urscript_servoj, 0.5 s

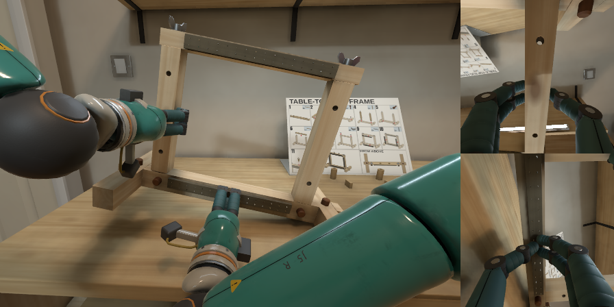R joints 76 15 -103 83 -24 -101 131, 562 6 70, 99 -9 6, -7 -17 98, 0, tips 0 -7 143, 12 7 144, -12 7 145. L joints 111 50 -124 119 -12 -85 35, 599 125 233, 99 -11 -1, 11 97 20, 29, tips 0 24 145, 12 -23 146, -12 -23 146. Torso joints 468. Base. Head 0 15. Camera 201 0 265, 96 0 -27, 0 -100 0
servoj([1.3308, 0.2622, -1.7983, 1.4475, -0.4104, -1.7581, 2.2838]) # right
rq_move(255) # right
set_thumb([0.000, -0.007, 0.143]) # right
set_index([0.012, 0.007, 0.144]) # right
set_middle([-0.012, 0.007, 0.145]) # right
servoj([1.9364, 0.8677, -2.1695, 2.0776, -0.2125, -1.4793, 0.6055]) # left
rq_move(195) # left
set_thumb([0.000, 0.024, 0.145]) # left
set_index([0.012, -0.023, 0.146]) # left
set_middle([-0.012, -0.023, 0.146]) # left
set_torso([0.468])
set_base([0.000, 0.000, 0.0000])
set_head([-0.0004, 0.2685])

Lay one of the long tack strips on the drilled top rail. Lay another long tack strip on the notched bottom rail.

servoj([1.3297, 0.2619, -1.7964, 1.4390, -0.4104, -1.7477, 2.2858]) # right
set_thumb([0.000, -0.002, 0.140]) # right
set_index([0.012, 0.004, 0.143]) # right
set_middle([-0.012, 0.001, 0.142]) # right
servoj([1.9373, 0.8678, -2.1686, 2.0800, -0.2109, -1.4819, 0.6032]) # left
rq_move(226) # left
set_thumb([0.000, -0.007, 0.130]) # left
set_index([0.012, 0.003, 0.137]) # left
set_middle([-0.012, 0.002, 0.136]) # left
set_head([-0.0015, 0.2692])
